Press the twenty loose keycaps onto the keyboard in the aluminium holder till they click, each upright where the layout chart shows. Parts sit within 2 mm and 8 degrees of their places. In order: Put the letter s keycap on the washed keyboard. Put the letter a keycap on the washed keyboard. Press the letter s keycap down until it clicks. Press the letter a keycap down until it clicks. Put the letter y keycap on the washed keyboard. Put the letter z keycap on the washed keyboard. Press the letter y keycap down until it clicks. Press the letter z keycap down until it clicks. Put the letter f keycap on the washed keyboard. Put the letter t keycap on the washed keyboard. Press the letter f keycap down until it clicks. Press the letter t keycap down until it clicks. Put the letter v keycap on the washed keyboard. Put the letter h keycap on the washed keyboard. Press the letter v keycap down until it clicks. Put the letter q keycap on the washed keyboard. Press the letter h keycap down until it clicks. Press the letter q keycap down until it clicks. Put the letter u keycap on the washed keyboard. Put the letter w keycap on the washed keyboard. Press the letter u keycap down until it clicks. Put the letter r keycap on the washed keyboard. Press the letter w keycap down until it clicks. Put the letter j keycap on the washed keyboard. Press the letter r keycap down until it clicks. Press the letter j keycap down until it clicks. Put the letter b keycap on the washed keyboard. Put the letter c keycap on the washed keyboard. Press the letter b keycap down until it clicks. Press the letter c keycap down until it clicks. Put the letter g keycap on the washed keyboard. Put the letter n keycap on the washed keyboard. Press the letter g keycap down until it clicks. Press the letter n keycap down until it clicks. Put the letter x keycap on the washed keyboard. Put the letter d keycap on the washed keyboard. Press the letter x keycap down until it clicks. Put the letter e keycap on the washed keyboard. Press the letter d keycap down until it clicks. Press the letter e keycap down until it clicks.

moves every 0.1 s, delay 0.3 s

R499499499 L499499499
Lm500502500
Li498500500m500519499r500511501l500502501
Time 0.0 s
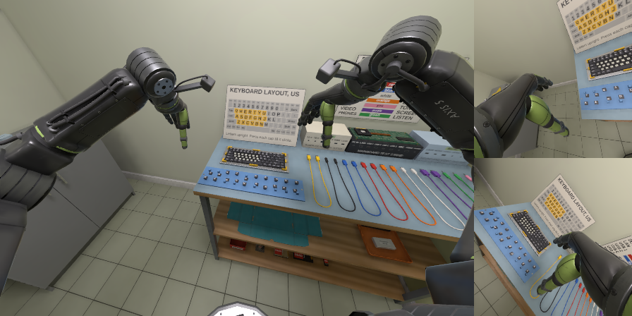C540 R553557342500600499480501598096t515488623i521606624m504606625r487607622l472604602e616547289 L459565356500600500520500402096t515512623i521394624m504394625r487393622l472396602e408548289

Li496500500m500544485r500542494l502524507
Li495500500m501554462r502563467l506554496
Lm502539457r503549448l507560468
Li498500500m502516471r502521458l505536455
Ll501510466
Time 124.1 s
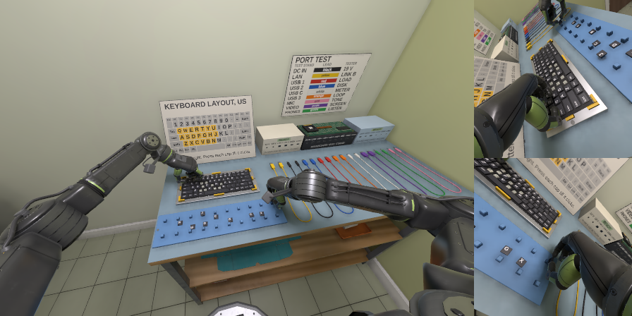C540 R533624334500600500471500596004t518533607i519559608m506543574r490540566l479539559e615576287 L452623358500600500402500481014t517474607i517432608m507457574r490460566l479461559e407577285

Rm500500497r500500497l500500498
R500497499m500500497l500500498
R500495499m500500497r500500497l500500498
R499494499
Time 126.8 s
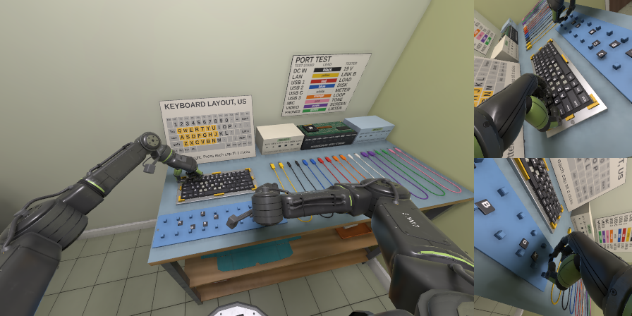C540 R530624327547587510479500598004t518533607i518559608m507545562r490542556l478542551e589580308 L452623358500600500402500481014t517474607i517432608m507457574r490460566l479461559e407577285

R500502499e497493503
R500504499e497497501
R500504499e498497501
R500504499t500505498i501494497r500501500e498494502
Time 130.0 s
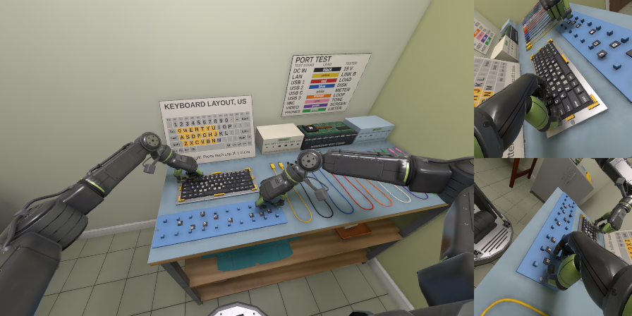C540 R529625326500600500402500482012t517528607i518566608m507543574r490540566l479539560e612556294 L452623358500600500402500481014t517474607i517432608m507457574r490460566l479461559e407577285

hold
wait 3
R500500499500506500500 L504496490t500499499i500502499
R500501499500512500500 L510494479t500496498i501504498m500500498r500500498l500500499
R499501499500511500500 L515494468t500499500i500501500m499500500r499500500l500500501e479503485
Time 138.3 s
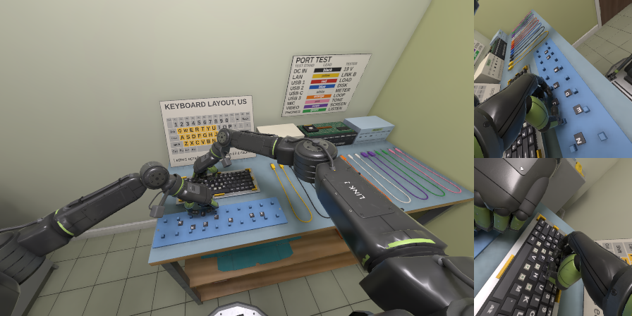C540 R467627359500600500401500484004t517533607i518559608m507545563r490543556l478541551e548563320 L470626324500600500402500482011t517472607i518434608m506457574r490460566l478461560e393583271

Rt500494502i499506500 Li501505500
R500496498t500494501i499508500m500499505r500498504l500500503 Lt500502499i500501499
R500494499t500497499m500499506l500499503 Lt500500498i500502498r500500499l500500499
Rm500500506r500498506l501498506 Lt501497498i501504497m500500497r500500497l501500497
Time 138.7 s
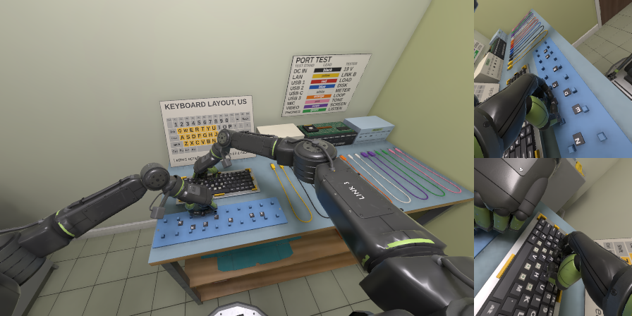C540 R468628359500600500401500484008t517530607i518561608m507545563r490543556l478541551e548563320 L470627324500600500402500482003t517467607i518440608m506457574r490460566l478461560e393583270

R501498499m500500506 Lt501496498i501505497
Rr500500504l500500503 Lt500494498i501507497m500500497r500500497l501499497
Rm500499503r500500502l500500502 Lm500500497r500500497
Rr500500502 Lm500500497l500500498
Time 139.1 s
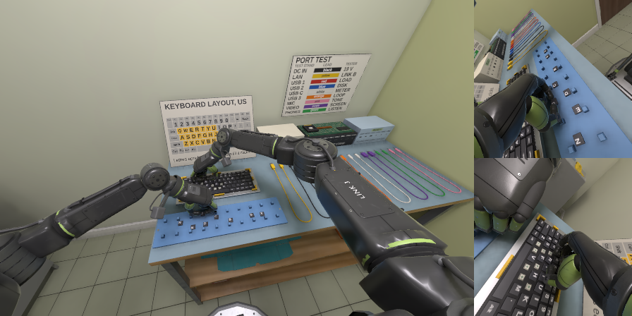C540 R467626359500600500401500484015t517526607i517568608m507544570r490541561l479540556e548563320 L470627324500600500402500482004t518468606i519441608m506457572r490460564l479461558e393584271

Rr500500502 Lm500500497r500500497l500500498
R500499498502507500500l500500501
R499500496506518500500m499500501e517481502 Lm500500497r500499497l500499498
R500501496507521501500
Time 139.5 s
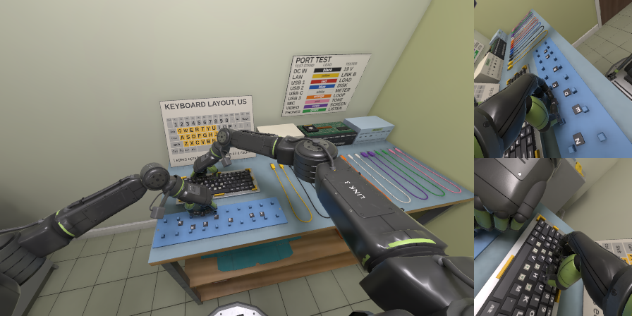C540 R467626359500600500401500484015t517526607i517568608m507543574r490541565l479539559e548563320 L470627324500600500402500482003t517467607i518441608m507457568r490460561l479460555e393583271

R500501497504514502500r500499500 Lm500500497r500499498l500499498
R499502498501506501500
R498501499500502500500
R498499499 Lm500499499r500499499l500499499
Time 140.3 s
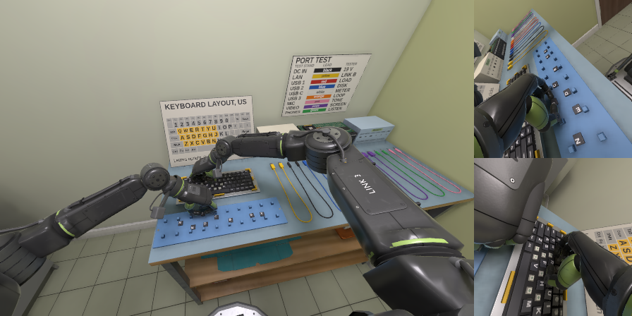C540 R466628358501600507401500510015t517526607i517568608m506543574r490540566l478539560e553555321 L470627324500600500402500482004t517467607i518441608m507456563r490458556l478458551e393584271

R501499498500491500500
R500499499500494500500
R500499499500497500500
R501498499
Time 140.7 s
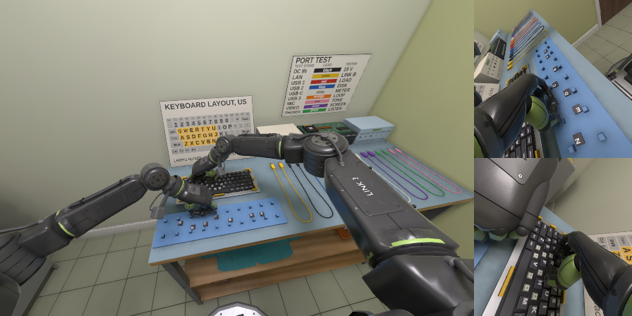C540 R466628358500600507400500498015t517526607i517568608m506543574r490540566l478539560e553559321 L470627324500600500402500482004t517467607i518441608m507455562r490457556l478458551e393584271

R502498499
R504497500498497499500
R506495501494492499500
R506495500494491500500
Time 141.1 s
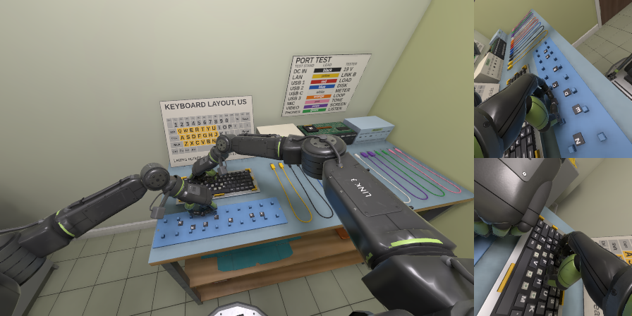C540 R466628358499600507400500494015t517526607i517568608m506543574r490540566l478539560e552560321 L470627324500600500402500482004t517467607i518441608m507455562r490457556l478458551e393584271

hold
hold
hold
hold
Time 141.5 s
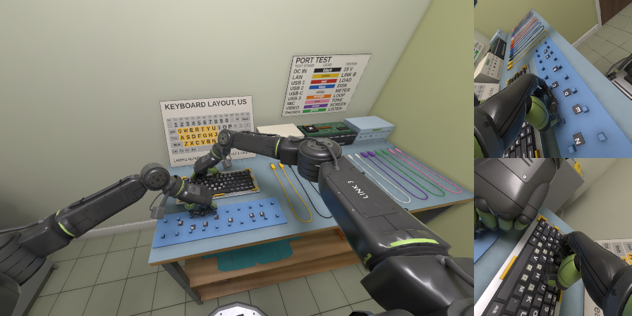C540 R468627358500600501401500485015t517526607i517568608m506543574r490540566l478539560e550562320 L470627324500600500402500482004t517467607i518441608m507455562r490457556l478458551e393584271

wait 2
R511498502505500496500 L501499499
R520497504510500492500 L501498499
R516500503508500494500 L501496499
R506504500 L501493499
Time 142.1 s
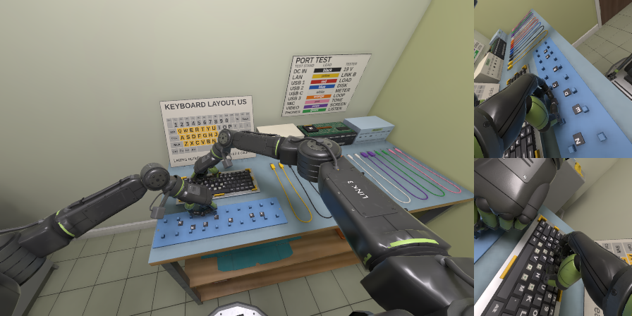C540 R469627358500600501401501484015t517526607i517568608m506543574r490540566l478539560e550563320 L470627324500600500402500482004t517467607i518441608m507455562r490457556l478458551e393584271

R502507499 L500492500
R501507499e498504500 L500492500
R502509499i500500501e497503500 L500494500
R503510499 L501496499
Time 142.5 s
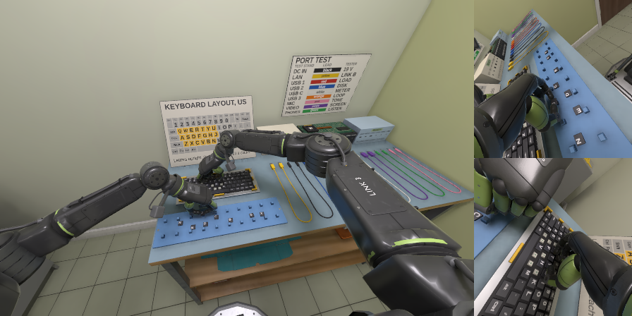C540 R474627360507599510402509485015t517526607i517568607m506543574r490540566l478539560e554559321 L470625324500600500402500482004t517467607i518441608m507455562r490457556l478458551e392583271

R504510499 L501498500
Ri499502504
Ri499503504
Ri499503505 Lt500494496i501506497
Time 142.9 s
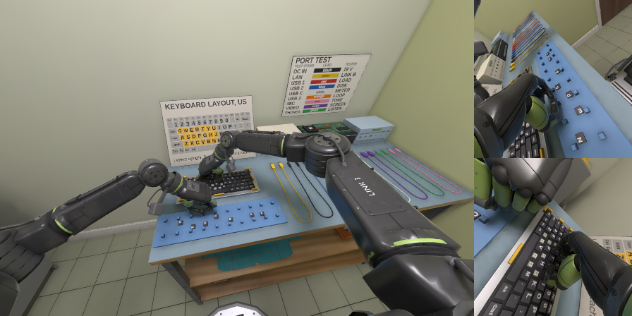C540 R474628361506599511401508485014t517526607i518566605m506543574r490540566l478539560e554559321 L470623324500600500402500482004t517467607i518441608m507455562r490457556l478458551e392582272

hold
Ri499504505
hold
L502500501
Ri499505505
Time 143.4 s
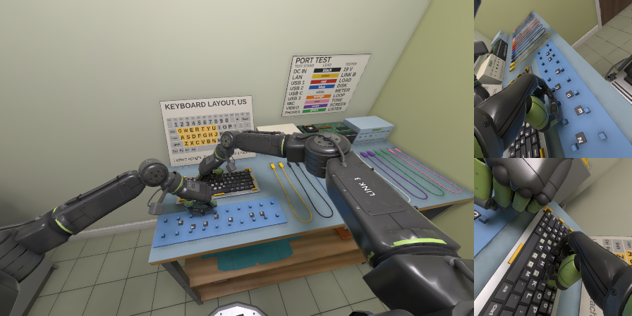C540 R474628361506599510401507485014t517526607i518566606m506543574r490540566l478539560e554559321 L470623324500600500402500482004t517467607i518441608m507455562r490457556l478458551e392582272

hold
L500499500
Ri498506506
R503504499 L489498501
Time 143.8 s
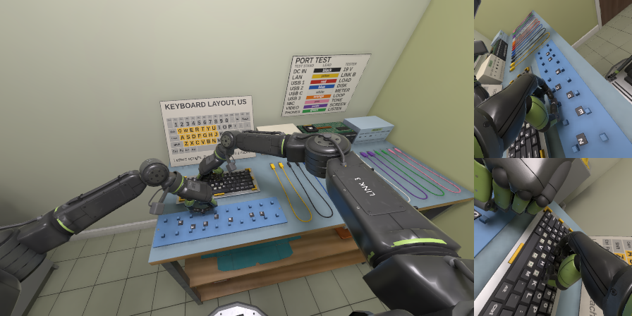C540 R474628361505599510401507485014t517526607i518566606m506543574r490540566l478539560e554559321 L471623325500600500402500482004t517467606i518441608m507455562r490457556l478458551e393582272

R502494499 L469496502
R507489495t500502499i500499500 L456495506
R518489488499499500500t500502500 L455495510
R532490479498499501500e539489497 L464495515
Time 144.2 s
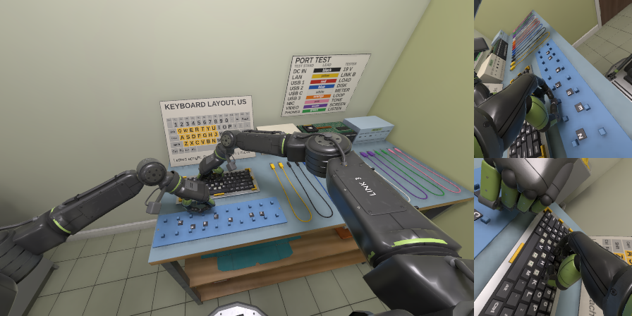C540 R474627360506599510401508485014t517526607i517568609m506543574r490540566l478539560e554559321 L467623325500600500402500482004t517467606i518441608m507455562r490457556l478458551e392582271

R543491470498499502500i501498498e550488492 L478496519
R545494464497499502500e552491488 L494497523
R538498460496499502500e545494486 L508500526500499501500
R525499458497499502500e535496487 L521500530e525496528
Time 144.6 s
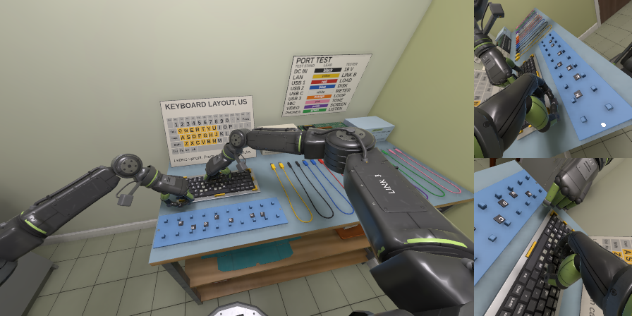C540 R484623353506599509402507483012t518528607i517567609m506543574r490540566l478539560e565555320 L449622330501600500402501482004t517467606i518441608m507455562r490457556l478458551e387580265

R513501455497498501500e524499490 L535501532e534496533
R503502457497498501500e513498494 L546501532e542498534
R496505461497499502500e504499498 L552503530e547498532
R493505468497499502500 L550503525501499500500
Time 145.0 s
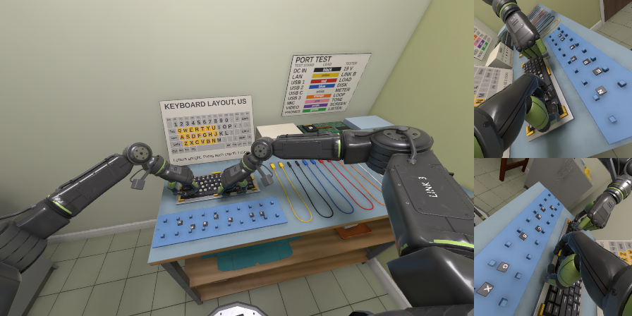C540 R498622336503600505402503482011t517528607i518566607m506543574r490540566l478539560e585551314 L454621343500600500402500481004t517467606i518441608m507455562r490457556l478458551e393579274

R493504476 L544503519
R494503484 L534502512
R496502492 L521501506
R498501496 L509500502
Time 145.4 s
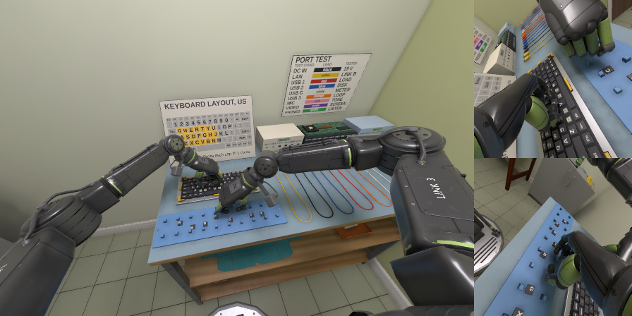C540 R496624320500600501402500480011t517528607i518566607m506543574r490540566l478539560e588550312 L475623355500600499402500481004t517467606i518441608m507455562r490457556l478458551e412577288

L502499500
L500499499
hold
hold
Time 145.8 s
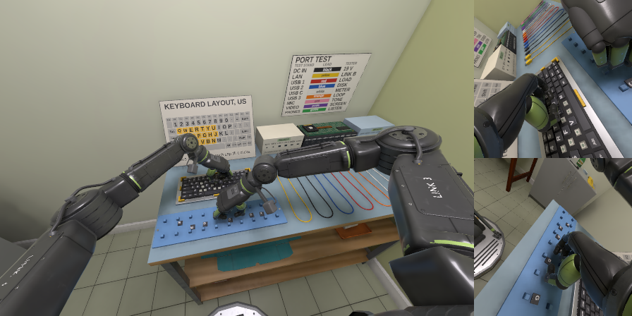C540 R495625317500600501402500480011t517528607i518566607m506543574r490540566l478539560e587550313 L483624358500600500402500481004t517467606i518441608m507455562r490457556l478458551e422577292

hold
hold
R499499499 L498498498
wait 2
R499500499
hold
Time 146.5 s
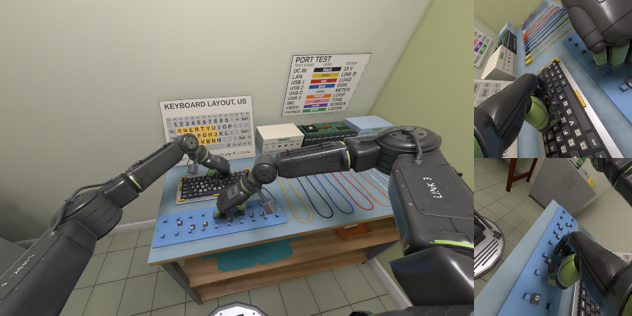C540 R495625317500600500402500480011t517528607i518566607m506543574r490540566l478539560e587550313 L483624358500600500402500481004t517467606i518441608m507455562r490457556l478458551e422577292

R499499499
hold
hold
hold
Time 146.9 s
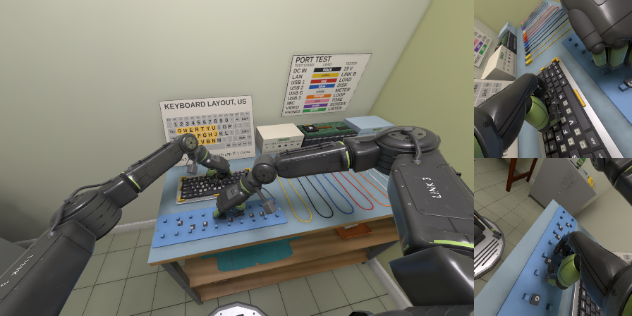C540 R495626317500600500402500480011t517528607i518566607m506543574r490540566l478539560e587550313 L483624358500600500402500481004t517467606i518441608m507455562r490457556l478458551e422577292

R500504499500501500500 L500503499498499500500
R500509499 L500506500497499499500
R500509500 L500505499
R499506500t500504500i500495501 L500502499t501496498i501505498
R499503499 L499501499t500499499i500502499
Ri500495500 Lt500501500i500499500
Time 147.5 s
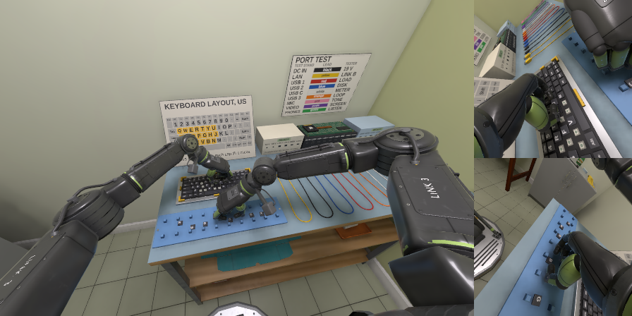C540 R495628317500600500402500481011t517528607i518566607m506543574r490540566l478539560e587552313 L483625358501600498402500480004t517467606i518441608m507455562r490457556l478458551e423578292

Rt500502499i501494499 Lt500504501i500497500
Rt500502500i501494500 Lt499506502i499494500
Rt500502500i500495500 L500497499t500506500i499490500m500501505r500500503l501502503
Rt500500499i500499499 L500495499i499491499m500502507r500501503l501503504
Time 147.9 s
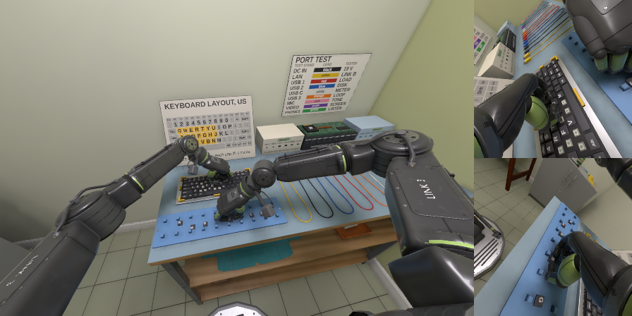C540 R495630317500600500402500481006t517532607i518562608m506543574r490540566l478539560e587553313 L483626358501600498402500480004t517467606i518440608m507455562r490457556l478458551e424578292

Rt501503497i501497497m500500498r500501499l501500499 Li499497499m500502508r500502507l500501503
Rt501505497i501495496m501500497r500500497l501500497 Li500501500m500500506r500501503l501502503
Rm501500497 Lm500499505r500500502l501502503
Rt500506497i501492496m500500497r500500497l501500497 Lr500500502l501501503
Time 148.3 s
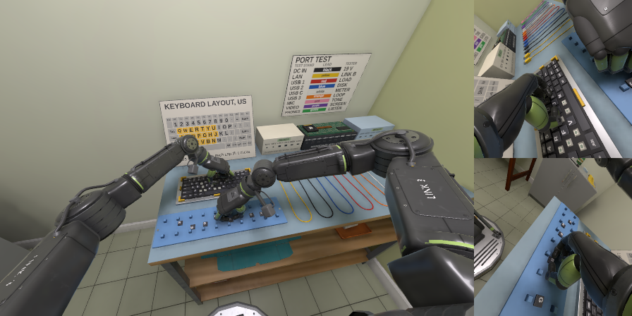C540 R495630317500600500402500481004t517532607i518558609m506543574r490540566l478539560e587553313 L483625358501600497402500480015t517474607i517431608m507456567r490458558l478460553e424578292

Rm500500497r500500497 L497498498501500501500
Rm500500497r500500497l500500498 L488497497505500506500t500499500r500500502
R500497499m500500497r500500497l500500498 L480497496509500511500r500500502l500500501
R500494499 L485501496507500508500r500500502l500500501
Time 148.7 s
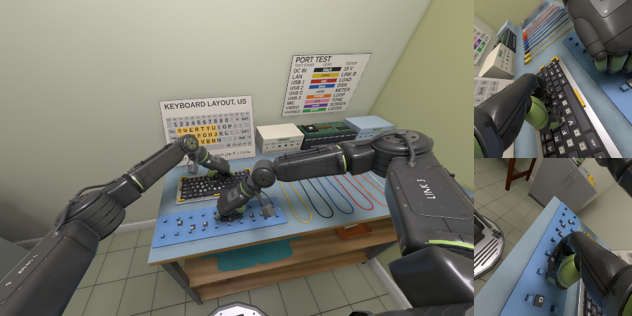C540 R495630317500600500402500481004t518533607i518559608m507543571r490540562l479540556e587553313 L483625358501600498402500480015t517474606i517432608m507456574r490459562l479462557e424578292

R499491500m500500497r500501497l500501498 L494505498
R499489500 L499507499l500499501
R500489500 L499508499
R500492500m500501498r499501499l500501499 L498510498
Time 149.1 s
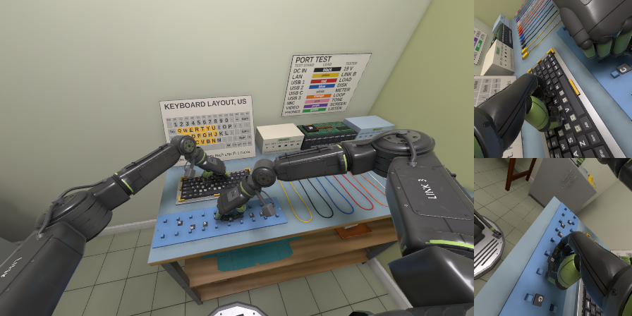C540 R495629317500600500402500481004t518533607i518559608m506543567r491540559l479540554e587552313 L477625358490599507403491479014t517474606i517432608m507456574r490459565l478462559e417577290

R499495499e500495500 L497512498
R499497499 Li499498503
Rm500501499r500502499l500501499 Li499497504
Li499497505
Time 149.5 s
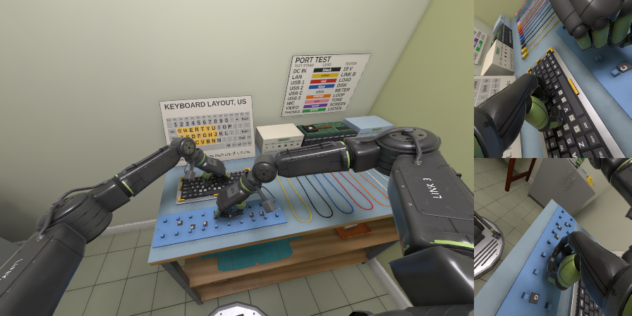C540 R495625318500600501402500481004t518533607i518559608m507544564r490541557l479541552e587551313 L477626358491599508402493479013t517473606i518434605m507456574r490459566l478461560e417578290

Li499497506
L497508498i499496506
L497500498
R503499502 L494491496i499497504
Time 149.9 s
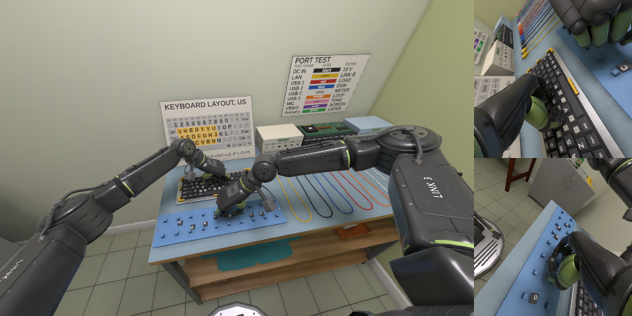C540 R495625318500600500402500481004t518533607i518559608m506545563r490543556l478542551e587550313 L477627359492599508402493479013t517473606i518434605m507456574r490459566l478461560e417578290

R523497512 L479488485499500501500t500496499i500502499m500500499l501500499e476493492
R543494523 L463489472499501499500t500499500i500503498m499500500l501500500e457497479
R547494531 L460491458498501497500t500499500e450502469
R539495537 L468492450498501497500m500500501e453502465
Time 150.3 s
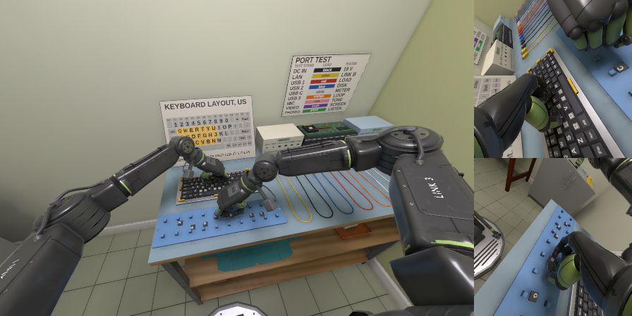C540 R496624319500600500402500480004t518533607i518559608m506545563r490543556l478542551e588550312 L476624357490599507402492480014t517473606i517432610m507456574r490459566l478461560e417577289

R521496538 L486497450497502497500
R501498535 L506500454496502496500
R478500531 L525503462496501496500
R459501527e457503525 L536504471497501497500
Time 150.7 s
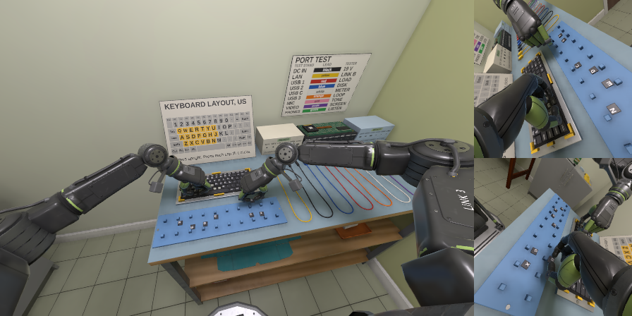C540 R515622334499600501402500481004t518533607i518559608m506545563r490543556l478542551e600553305 L461621339494600505402495481011t517471606i517434608m506456574r490459566l479461560e396577278

R445502520e447501525 L537505480498501498500
R440503514e444503521 L532504487499501498500
R443504507e447504516 L523503492
R452503502 L514502497
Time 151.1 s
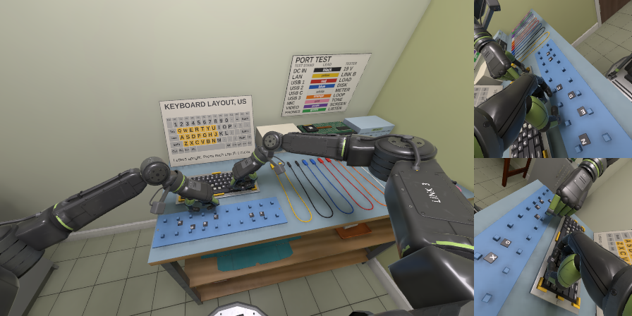C540 R503623348500600500402500480004t518533607i518559608m506545563r490543556l478542551e588555312 L473623324498600501401499483011t517471606i517434608m506456574r490459566l479461560e392580273

R468502499
R482501498 L502499499
R492500499
R498499499
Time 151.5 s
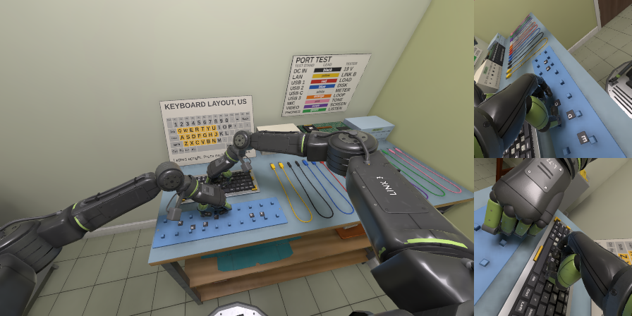C540 R481625351500600500402500480004t518533607i518559608m506545563r490543556l478542551e567557319 L482625321500600500401500484011t517471606i517434608m506456574r490459566l479461560e398582276

L500499499
hold
hold
hold
hold
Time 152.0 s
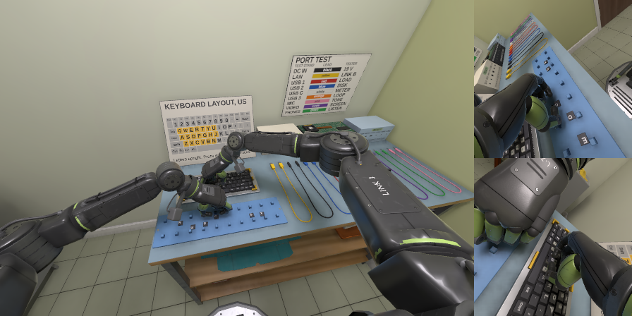C540 R477625351500600500402500481004t518533607i518559608m506545563r490543556l478542551e562558320 L482625321500600500401500484011t517471606i517434608m506456574r490459566l479461560e398582276

hold
hold
hold
hold
L501499499
Rt499506496
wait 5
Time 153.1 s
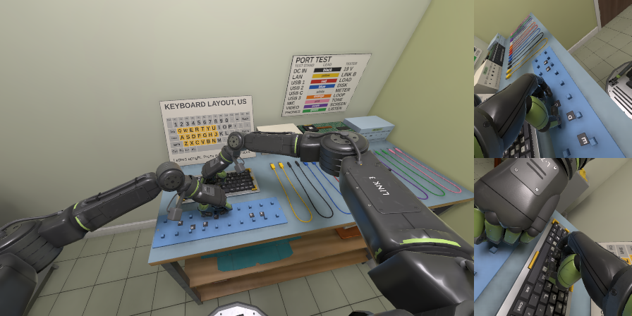C540 R477625351500600501402500481004t517533607i518559608m506545563r490543556l478542551e563558320 L482625321500600500401500484011t517471606i517434608m506456574r490459566l479461560e398582276

R501502499 L500505500
R501505499 L500510500500501500500
R500505499 L500510499
R500502499t500505497i501494497 L501506499t500495500i501505500
R500501499t500502499i500498499 L501503499
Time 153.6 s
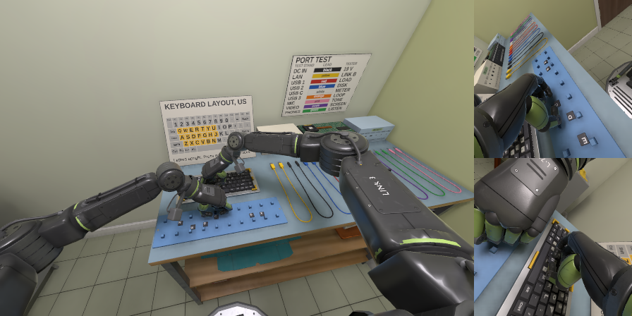C540 R477626351500600501402500480004t517533607i518559608m506545563r490543556l478542551e563558320 L482626322500600500401500484011t517471606i517434608m506456574r490459566l479461560e398583276

Rt500499500i500501500 L500501499i501505500
R500500499t500496501i500503500 Li500505500
R500499499t500494502i499506500 Lt500499500i500505500
R500496499t500494501i499508500m500499505r500498504l501498503 Lt500502499i500501499
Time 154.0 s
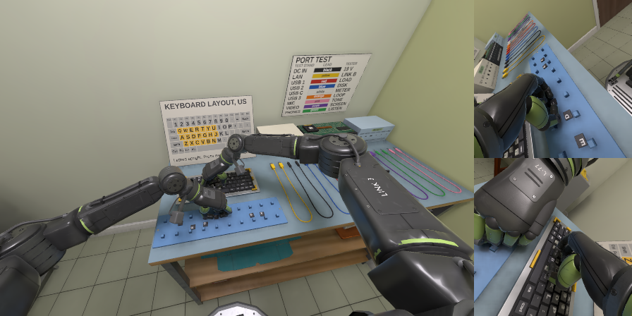C540 R478627351500600501402500481004t517533607i518559608m506545563r490543556l478542551e562559320 L482629322500600500401500485006t517468606i518438608m506456574r490459566l479461560e398584276

R500494499t500497499i499507499m500499506r500499504l501497504 Lt501499498i501503497m500500498r500500499l500500498
Rm500500506r500498507l500499503 Lm500500497r500500497
Ri500501500m500500506l500499502 Lt500496499i500504499m500500497l500500497
Rm500499505r500500503l500500502 Lt500496499m500500497r500500497
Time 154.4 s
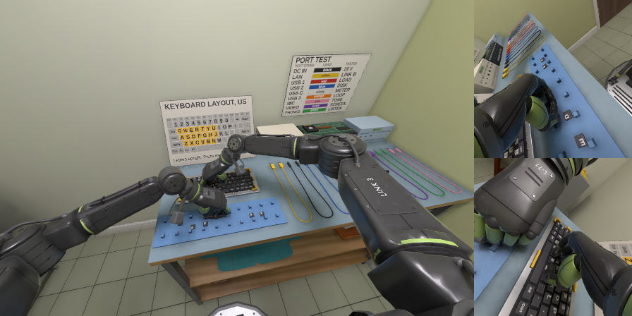C540 R477627351500600501402500481013t517527608i517565608m506545564r490542557l478542552e562559320 L482629322500600500401500485004t517468606i518441608m506456574r490459566l479461560e398584276

Ri500499500m500499504r500500502 Lt500495498i501506498m500500497r500500497l501499498
Rr500500502l500500502 Lt500494498i501507497m500500497l501499498
Lt500494497m500500497r500500497l501499498
R507498500503500498500r500500501l500500502
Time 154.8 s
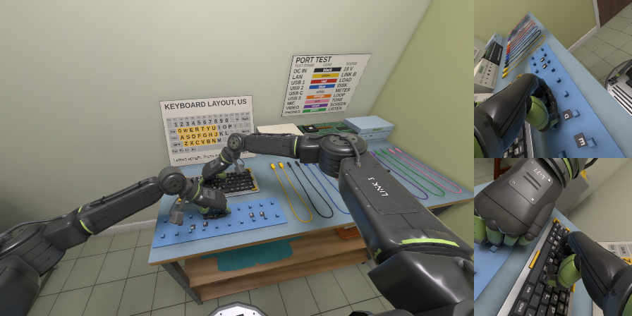C540 R477626351500600501402500481015t517526607i517568608m506544572r490540563l478540556e562559320 L482629322500600500401500485004t518467606i518441608m506456571r490459563l479461557e398584276

R518497502508500494500r500500501 L501499499m500500497r500499497l500500498
R519498503509500494500e510484499 L501496498e501500501
R510502501l501500501e504492499 L501492498m500500497r500499498l500500498e499495502
R503506500 L500489498
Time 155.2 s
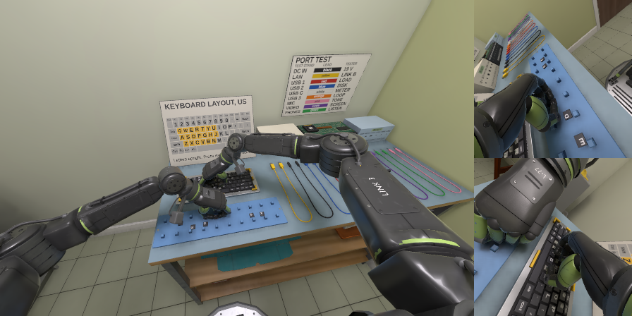C540 R479626351501600502402502481015t517526607i517568608m506543574r490540565l478540558e563558320 L482629322500600500401500485003t518467606i518441608m507456567r490459559l479459554e398584276

R501507499 L500489499
R501508499l500499500 L500490499m500499499r500499499l500499499
R502510499 L500493499
R503510499i499502503 L500496500
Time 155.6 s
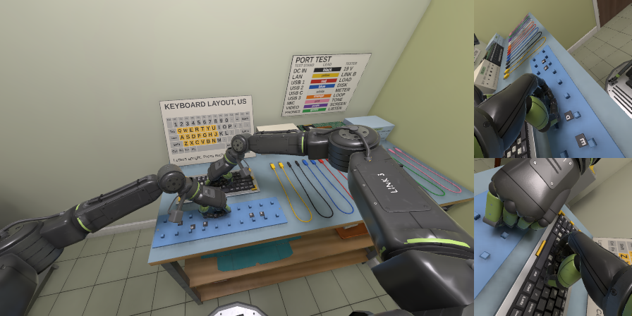C540 R484627352506599510402508481014t517526607i517567607m506543574r490540566l479540559e566554320 L482626321500600500401500485003t518467606i518441608m507456564r490458557l479459552e398583276

R504509499500499498500i499503504
Ri499503505
Ri499503505
hold
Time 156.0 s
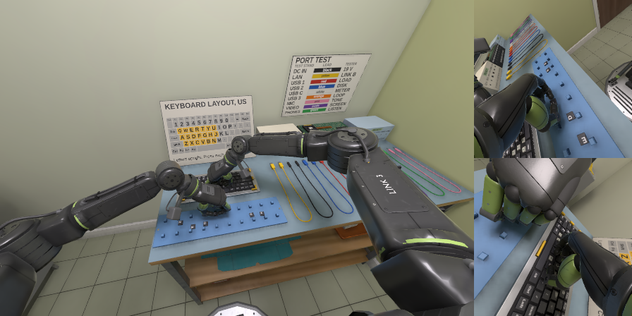C540 R483628353505599510402507481014t517526607i518566605m507543574r490540566l479539559e566555320 L482624321500600500401500485004t518467606i518441608m507455563r490457556l478458551e398581277

Ri499504505
hold
Ri499505506 L501500500
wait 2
Ri498506505
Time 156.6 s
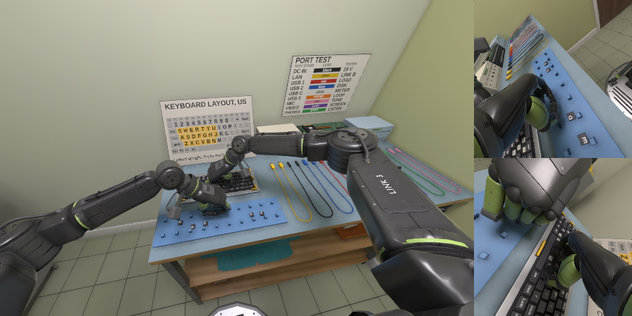C540 R483628353505599510402507480014t517526607i518566606m507543574r490540566l479539559e566555320 L482623322500600500401500485004t518467606i518441608m507455563r490457556l478458551e398581277

hold
L496499500
Ri498507505 L477497500
R503509499 L456496501
R502500499 L445496504
R502491498t500501500i499502503 L444496508500499500500
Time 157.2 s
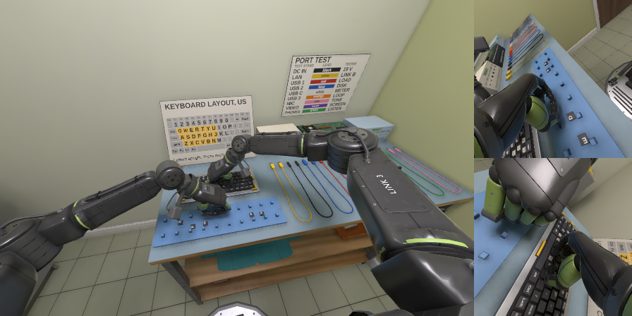C540 R483628353505599510402507480014t517526607i517566607m507543574r490540566l479539559e566555320 L481624322500600500401500485004t518467606i518441608m506455563r490457556l478458551e397581277

R508488491500499499500t501504499i501496499m500500499r500500499 L451496511
R516489482499498500500t500502500i501496497m499500500r500499500 L461496512
R527491472498497501500t500501500r499500500e531492492 L473497514
R534493465496495502500i500500499m500500501r500500501e539495488 L483498517500499501500
